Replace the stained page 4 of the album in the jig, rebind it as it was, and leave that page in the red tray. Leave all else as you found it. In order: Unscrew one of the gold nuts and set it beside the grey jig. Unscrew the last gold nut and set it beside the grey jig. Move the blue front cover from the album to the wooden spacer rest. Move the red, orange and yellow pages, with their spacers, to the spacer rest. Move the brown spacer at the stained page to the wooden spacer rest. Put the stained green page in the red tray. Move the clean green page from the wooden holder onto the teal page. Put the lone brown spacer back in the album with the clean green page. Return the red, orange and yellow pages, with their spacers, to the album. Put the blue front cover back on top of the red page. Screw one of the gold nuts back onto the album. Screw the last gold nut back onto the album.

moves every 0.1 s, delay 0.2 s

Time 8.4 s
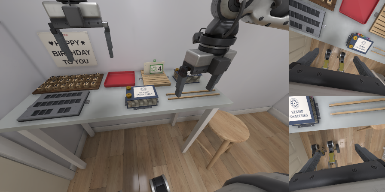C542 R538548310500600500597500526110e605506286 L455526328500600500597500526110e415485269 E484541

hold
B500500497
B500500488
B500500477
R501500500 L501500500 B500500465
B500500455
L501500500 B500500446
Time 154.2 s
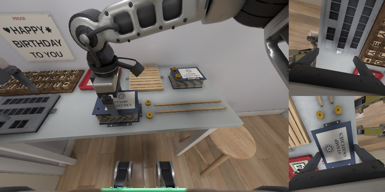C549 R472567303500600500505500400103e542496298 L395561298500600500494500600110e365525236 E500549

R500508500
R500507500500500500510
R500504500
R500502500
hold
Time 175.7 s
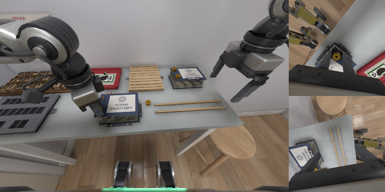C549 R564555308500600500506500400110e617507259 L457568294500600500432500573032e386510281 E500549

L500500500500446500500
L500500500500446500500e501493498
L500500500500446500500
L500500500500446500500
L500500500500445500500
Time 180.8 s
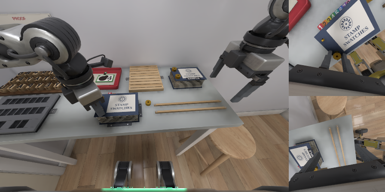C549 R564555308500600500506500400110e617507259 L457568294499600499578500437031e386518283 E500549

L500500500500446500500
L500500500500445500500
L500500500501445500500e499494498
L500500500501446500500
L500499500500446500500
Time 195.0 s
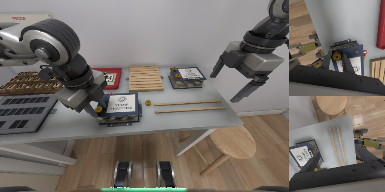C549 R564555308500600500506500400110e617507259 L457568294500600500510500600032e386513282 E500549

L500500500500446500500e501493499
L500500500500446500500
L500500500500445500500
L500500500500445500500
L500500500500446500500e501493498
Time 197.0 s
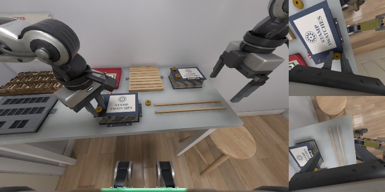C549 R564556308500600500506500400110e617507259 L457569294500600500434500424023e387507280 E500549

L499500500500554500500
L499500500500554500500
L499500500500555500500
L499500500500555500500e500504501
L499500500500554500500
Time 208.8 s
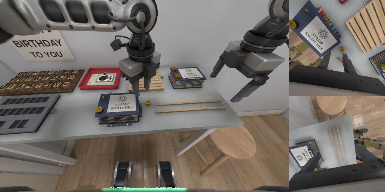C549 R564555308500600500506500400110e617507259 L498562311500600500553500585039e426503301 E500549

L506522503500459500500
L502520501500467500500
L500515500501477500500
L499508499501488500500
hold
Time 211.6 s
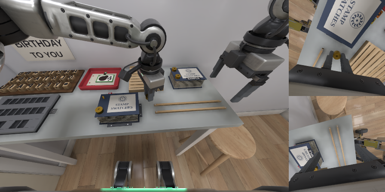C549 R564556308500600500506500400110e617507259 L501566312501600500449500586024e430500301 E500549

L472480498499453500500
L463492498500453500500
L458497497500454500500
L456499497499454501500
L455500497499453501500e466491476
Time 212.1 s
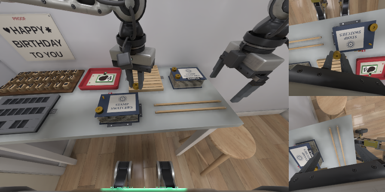C549 R564556308500600500506500400110e617507259 L485556311501600500401501515024e415490292 E500549

L456500497500454501500
L459500496500456500500
L463500497500460500500
L471500498500470501500
L481500498500480501500
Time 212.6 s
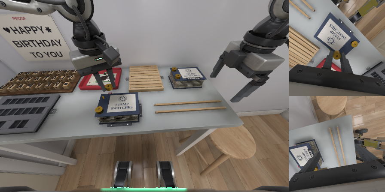C549 R564555308500600500506500400110e617507259 L462556310501600501423501436024e397488279 E500549

L491500499500490501500
L497500500
L500500501500500500500
hold
hold
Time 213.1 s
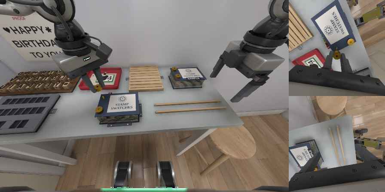C549 R564555308500600500506500400110e617507259 L456556309500600501436501423024e393489276 E500549

hold
L500508500
L500516500
L500519500499500500500
L500517500
L499514499
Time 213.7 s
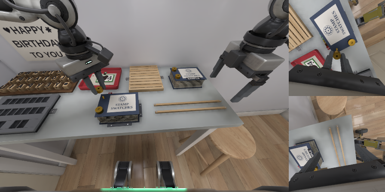C549 R564555308500600500506500400110e617507259 L456561309500600500436500423024e393491278 E500549

L500510500
L500508500
L500506500
hold
hold
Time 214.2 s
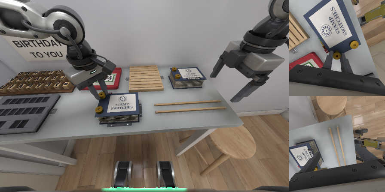C549 R564555308500600500506500400110e617507260 L456566309500600500436500423024e393492279 E500549

L500503500
L500500500
L500498500
hold
L500499500e501496499
L500502500
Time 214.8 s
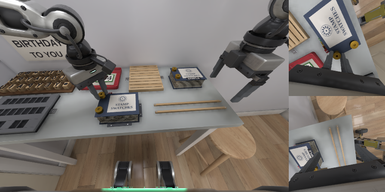C549 R564555308500600500506500400110e617507259 L456565309500600500436500423024e393492279 E500549

L500505500
L500507500
hold
hold
L500507499
hold
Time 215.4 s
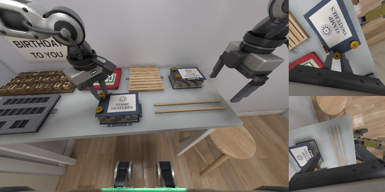C549 R564556308500600500506500400110e617507260 L456566310500600501436500423024e394492279 E500549

L500505500
L500504500
hold
L501503499
hold
L500503499
L499503499
hold
L498503499
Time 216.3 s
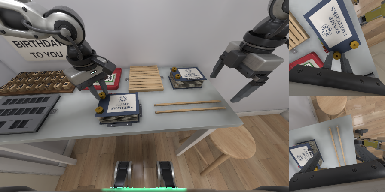C549 R564556308500600500506500400110e617507260 L456566309500600500436500423024e394492279 E500549

L498504500
L498504501
hold
L499503501
L500503502
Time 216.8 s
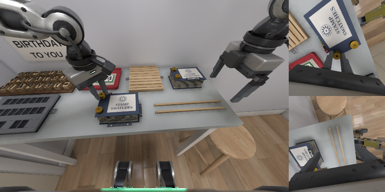C549 R564556308500600500506500400110e617507260 L456566310501600500436500423024e393492279 E500549

hold
L501504501
L501503500
L502503499
hold
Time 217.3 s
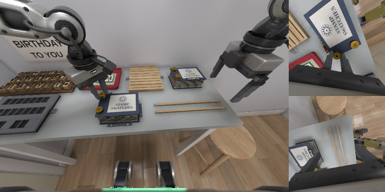C549 R564556308500600500506500400110e617507260 L456566310500600500436500423024e394492279 E500549

L502503498
L500501499
L499501500
L499502500
L500503500
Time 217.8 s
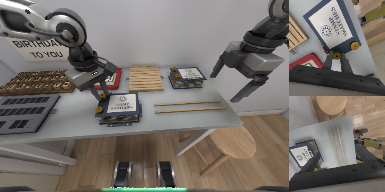C549 R564556308500600500506500400110e617507259 L457567309500600500436500423024e394492280 E500549

L500503500
L500504500
L500505500
hold
L500504500
hold
hold
L499503499
L500500500
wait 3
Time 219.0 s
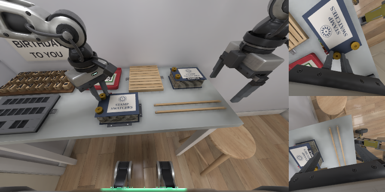C549 R564556308500600500506500400110e617507259 L457567309500600500436500423024e394492280 E500549

hold
L500500500500500500510
L500500500500500500490
hold
L500500500500500500489
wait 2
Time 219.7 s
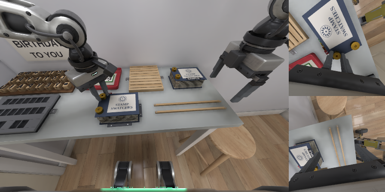C549 R564556308500600500506500400110e617507259 L457567309500600500436500423024e394492280 E500549

hold
L500501500500523500500
L500501500500546500500
L500501500500554500500
L500501500500554500500e497507502
L499501500500555500500
L499501500500555500500
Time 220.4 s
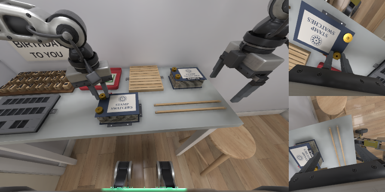C549 R564556308500600500506500400110e617507259 L457568309500600500401500487024e392496281 E500549

L499501500500555500500
L500501500500555500500e498506501
L500501500500554500500
L500501500500554500500
L499501500500555500500e499506502
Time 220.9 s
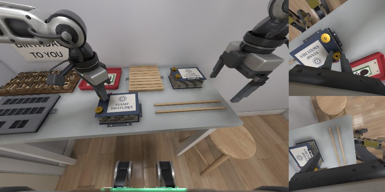C549 R564555308500600500506500400110e617507259 L457567309500600500446500584024e391500282 E500549

L499501500500555500500
L499501500500555500500
L499501500500555500500
L500501500500555500500e499505501
L500501500500554500500
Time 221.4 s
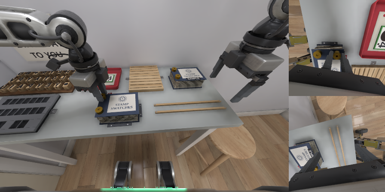C549 R564556308500600500506500400110e617507260 L457568309500600500545500589024e390505283 E500549

L500501500500554500500
L500501500500555500500e499505501
L500501500500555500500
L500501500500555500500
L500501500500555500500e499504501
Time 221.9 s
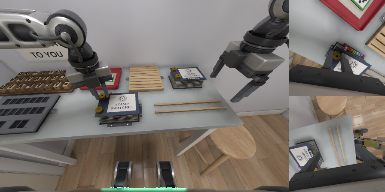C549 R564555308500600500506500400110e617507259 L457567309500600500600500507024e389507283 E500549

L500501500500555500500
L500501500500555500500
L500502500500551500510e500504501
L500502500500532500508
hold
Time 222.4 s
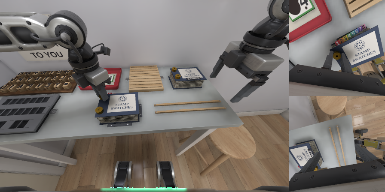C549 R564556308500600500506500400110e617507259 L457568309500600500567500426034e389510284 E500549

hold
hold
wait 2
L500499500500478500500
L500499500500455500500
L500500500500447500500e501494499
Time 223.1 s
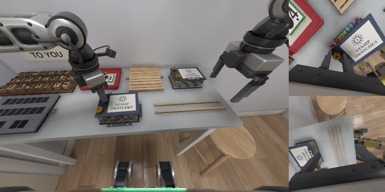C549 R564556308500600500506500400110e617507259 L457568309500600500563500422032e389510284 E500549

L500500500500447500500
L500500500500446500500
L500500500500446500500e501494499
L500500500500446500500
L500500500500446500500
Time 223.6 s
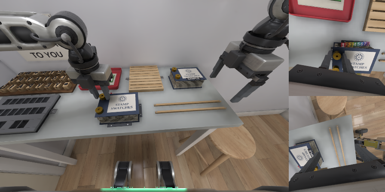C549 R564556308500600500506500400110e617507259 L457568309500600500599500510032e389507283 E500549

L500500500500447500500e501494498
L500500500500447500500
L500499500500446500500
L500500500500446500500e500493498
L500500500500446500500
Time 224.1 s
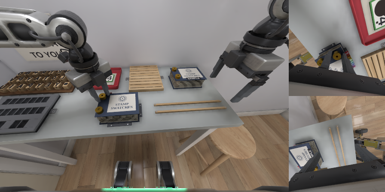C549 R564555308500600500506500400110e617507259 L457568309500600500544500590032e390504283 E500549

L500500500500447500500
L500500500500447500500e502492498
L500500500500446500500
L500499500501446500500
L500500500500446500500
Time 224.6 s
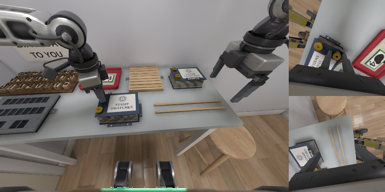C549 R564556308500600500506500400110e617507259 L457568309500600500439500579032e391501282 E500549

L500500500500446500500e505491499
L500500500500447500500
L500500500500447500500
L500500500500446500500e504491498
L500499500500446500500
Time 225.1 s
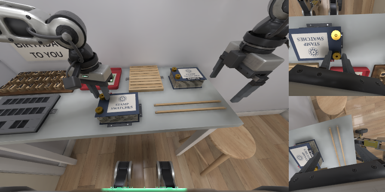C549 R564556308500600500506500400110e617507259 L456568309500600500400500500032e392497281 E500549

L500500500500447500500
L500500500500447500500e505490498
L500500500500446500500
L500500500500446500500
L500500500500450500500
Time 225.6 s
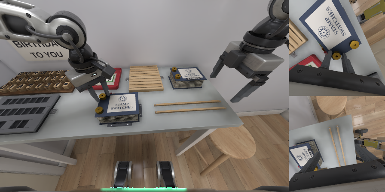C549 R564556308500600500506500400110e617507259 L457568309500600500447500415032e394492279 E500549

L500500500500469500500e505492498
L500500500500489500500
hold
L500500500500500500481
hold
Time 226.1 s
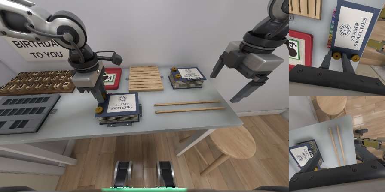C549 R564556308500600500506500400110e617507259 L457568309500600500503500400032e396489279 E500549

hold
hold
L500500500499504500500
L500500500499523500500
L500500500500543500500
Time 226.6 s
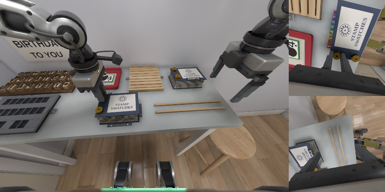C549 R564556308500600500506500400110e617507259 L457568309500600500501500400023e396489279 E500549

L500500500500553500500
L500500500500554500500e496509502
L500500500500554500500
L500500500500555500500
L500500500500555500500
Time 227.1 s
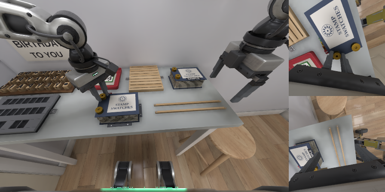C549 R564556308500600500506500400110e617507259 L457568309500600500427500432023e393494280 E500549

L500500500500555500500e497506502
L500500500500554500500
L500500500500554500500
L500500500500555500500
L500500500500555500500e498506501
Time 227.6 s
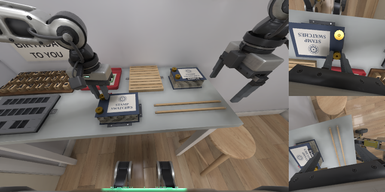C549 R564556308500600500506500400110e617507259 L457568309500600500404500527023e391499282 E500549

L500500500500554500500
L500500500500554500500
L500500500500555500500e498506501
L500500500500555500500
L499500500500554500500
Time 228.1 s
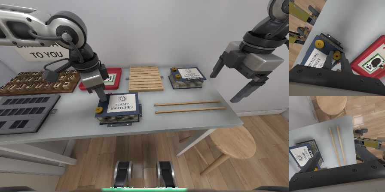C549 R564556308500600500506500400110e617507259 L457568309500600500474500597023e390503282 E500549

L499500500500554500500e499505501
L500500500500555500500
L500500500500555500500
L500500500500554500500e499505501
L500500500500554500500
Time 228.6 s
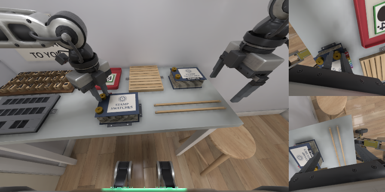C549 R564556308500600500506500400110e617507259 L457568309500600500576500565023e390506283 E500549

L500500500500555500500
L500500500500555500500e499504501
L500500500500555500500
L500500500500555500500
L500500500500554500500e500504501
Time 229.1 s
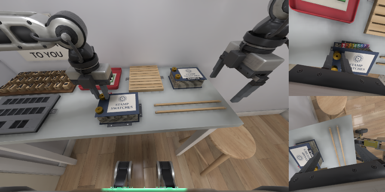C549 R564556308500600500506500400110e617507259 L457568309500600500598500478023e389509284 E500549

L500500500500550500510
L500500500500532500509
L500500500500512500500
hold
hold
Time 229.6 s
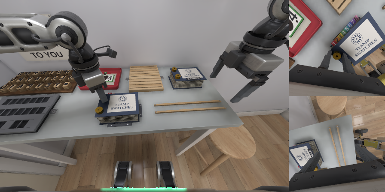C549 R564556308500600500506500400110e617507259 L457568309500600500552500415032e389511284 E500549

hold
L500500500500477500500
L500500500500454500500e501494499
L500500500500446500500
L500500500500446500500
L500500500500445500500e501495499
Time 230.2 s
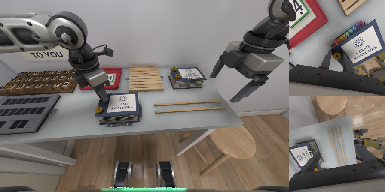C549 R564556308500600500506500400110e617507259 L457568309500600500583500445032e389510284 E500549

L500500500500445500500
L500500500500446500500e501493498
L500500500500446500500
L500500500500445500500
L500500500500445500500e501494499
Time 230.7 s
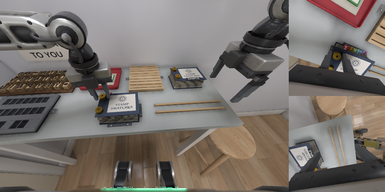C549 R564556308500600500506500400110e617507259 L456568309500600500590500543032e390506283 E500549

L500500500500445500500
L500500500500446500500
L500500500501446500500e502493498
L500500500501445500500
L500500500500445500500
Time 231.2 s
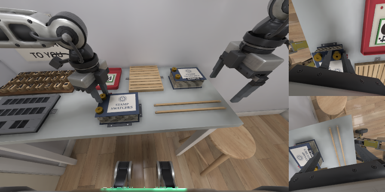C549 R564556308500600500506500400110e617508259 L457568309500600500510500600032e390503282 E500549

L500500500500446500500e502492499
L500500500500446500500
L500500500500445500500
L500500500500445500500e503492498
L500499500500446500500
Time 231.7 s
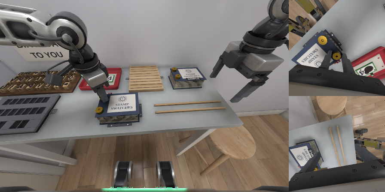C549 R564556308500600500506500400110e617508260 L456568309500600500420500560032e391500282 E500549

L500499500500446500500
L500500500500445500500e504490498
L500501500500445500500
L500500500500446500500
L500500500500446500500
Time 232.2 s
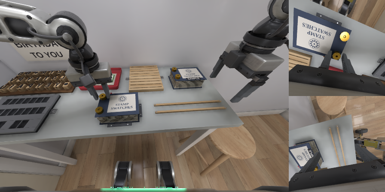C549 R564556308500600500506500400110e617507259 L456568309500600500408500462032e393495281 E500549

L500500500500445500500e506488497
L501500500500445500500
L500500500500450500500
L500500500500469500500
L500500500500489500500
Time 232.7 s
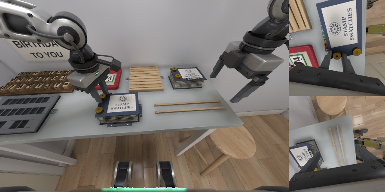C549 R564556308500600500506500400110e617507259 L457568309500600500493500400032e395490279 E500549

L500500500500498500500
L500500500500500500480
hold
hold
hold
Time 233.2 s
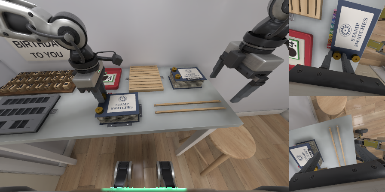C549 R564556308500600500506500400110e617507259 L457568309500600500503500400023e395490279 E500549

L500500500500504500500
L500500500500523500500
L500500500500543500500
L500500500500552500500e496508502
L500500500500554500500
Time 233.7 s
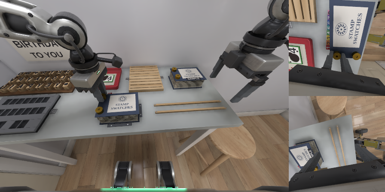C549 R564556308500600500506500400110e617507259 L457568309500600500470500405023e394492280 E500549

L500500500500555500500
L500500500500555500500
L500500500500555500500e498507502
L500500500500554500500
L500500500500554500500
